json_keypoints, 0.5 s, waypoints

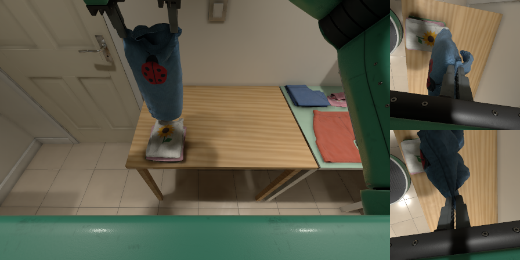R 607 56 521, 24 4 -97, 97 -1 24, 4. L 611 200 507, 24 -3 -97, 97 -3 24, 4. Base. Head 0 53. Camera 131 1 693, 60 0 -80, 0 -100 0
{"right": {"points": [579.1, 52.1, 637.9, 595.6, 56.4, 518.5, 619.2, 56.3, 524.2]}, "left": {"points": [582.1, 204.2, 623.8, 622.3, 199.7, 510.2, 599.1, 200.4, 504.5]}, "base": [0.0, 0.0, 0.000], "head": [-0.001, 0.921]}

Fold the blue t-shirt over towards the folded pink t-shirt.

{"right": {"points": [578.4, 53.3, 638.2, 597.0, 57.6, 519.4, 616.5, 57.5, 524.1]}, "left": {"points": [581.3, 205.4, 624.0, 620.7, 200.9, 510.2, 599.3, 201.5, 504.9]}, "base": [14.7, -27.3, 0.000], "head": [-0.003, 0.921]}
